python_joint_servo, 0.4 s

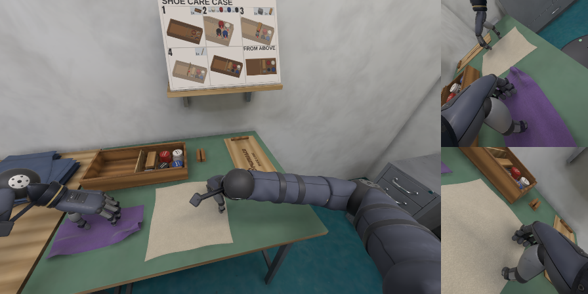R joints 62 38 -74 123 36 -84 66, 484 -73 826, 1 0 -100, 97 23 1, 60, tips 15 9 124, 21 84 125, 4 84 125, -13 85 122, -27 87 110. L joints 35 54 -25 97 96 -90 -63, 474 290 826, 0 0 -100, -2 100 0, 60, tips 15 -9 124, 21 -84 126, 4 -84 125, -13 -85 122, -27 -87 109. Torso joints 597. Base. Head -11 37. Camera 136 -17 1323, 78 -16 -60, -20 -98 0
right.servo_j([1.083, 0.656, -1.299, 2.142, 0.625, -1.473, 1.144])
right.gripper.move(0.060)
right.move_thumb(0.015, 0.009, 0.124)
right.move_index(0.021, 0.084, 0.125)
right.move_middle(0.004, 0.084, 0.125)
right.move_ring(-0.013, 0.085, 0.122)
right.move_little(-0.027, 0.087, 0.110)
left.servo_j([0.604, 0.939, -0.440, 1.686, 1.669, -1.579, -1.099])
left.gripper.move(0.060)
left.move_thumb(0.015, -0.009, 0.124)
left.move_index(0.021, -0.084, 0.126)
left.move_middle(0.004, -0.084, 0.125)
left.move_ring(-0.013, -0.085, 0.122)
left.move_little(-0.027, -0.087, 0.109)
torso.move(0.597)
base.move(0.000, 0.000, 0.000)
head.move(-0.201, 0.642)

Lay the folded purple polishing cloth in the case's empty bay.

right.move_index(0.021, 0.085, 0.125)
right.move_middle(0.004, 0.085, 0.125)
left.servo_j([0.587, 0.935, -0.440, 1.679, 1.668, -1.566, -1.113])
left.move_middle(0.004, -0.084, 0.126)
left.move_ring(-0.013, -0.085, 0.121)
left.move_little(-0.027, -0.086, 0.109)
